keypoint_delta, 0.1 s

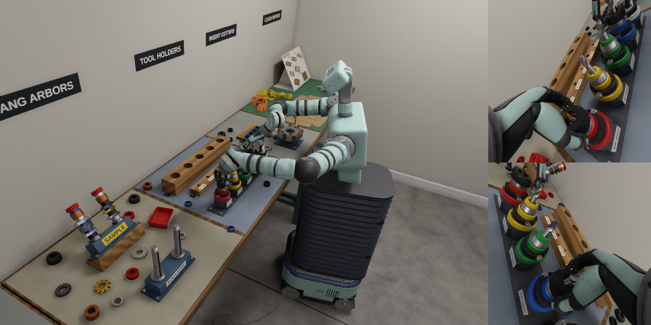R 96 869 1436, 1 100 0, -100 1 -1, 51, tips 12 6 104, 20 71 105, 5 69 106. L -45 871 1169, 1 100 -1, 54 -1 -84, 52, tips 13 -7 105, 20 -71 105, 6 -71 105. Base. Camera 1002, 3 55 84, 100 -6 0

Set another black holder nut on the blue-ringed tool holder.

R501500501494501533501500466t501500500i500502500m500506500 L501499500525499520476499483t500502500i500498500m500498500 B500500500
